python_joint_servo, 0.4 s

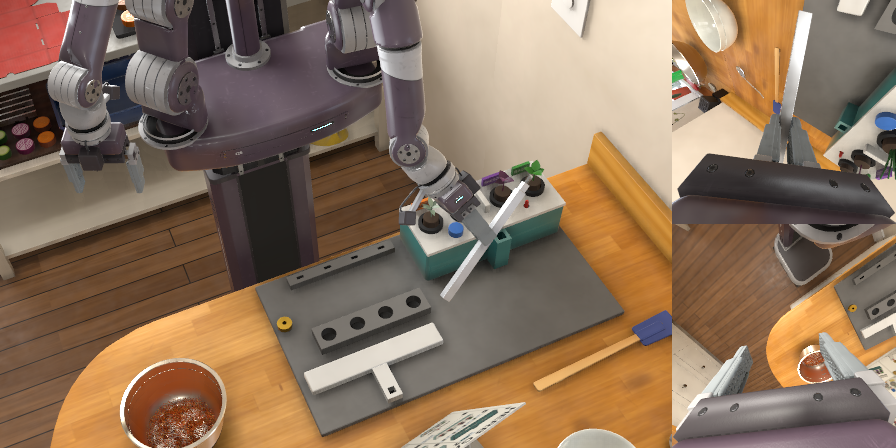R joints 50 -16 11 141 0 44 -25, 183 -334 371, 0 0 -100, 42 91 0, 94. L joints -7 9 50 102 71 -31 25, 465 248 246, 49 43 -76, -85 6 -52, 15. Torso joints 938. Base. Camera 1324 -329 1519, -60 21 -77, 38 92 -5
right.servo_j([0.871, -0.287, 0.193, 2.465, -0.002, 0.764, -0.438])
right.gripper.move(0.094)
left.servo_j([-0.125, 0.154, 0.875, 1.787, 1.243, -0.547, 0.432])
left.gripper.move(0.015)
torso.move(0.938)
base.move(0.000, 0.000, 0.000)

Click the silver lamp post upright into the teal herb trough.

right.servo_j([0.872, -0.286, 0.193, 2.465, -0.001, 0.765, -0.439])
left.servo_j([-0.282, 0.391, 0.653, 1.775, 1.680, -0.802, 0.090])
left.gripper.move(0.000)
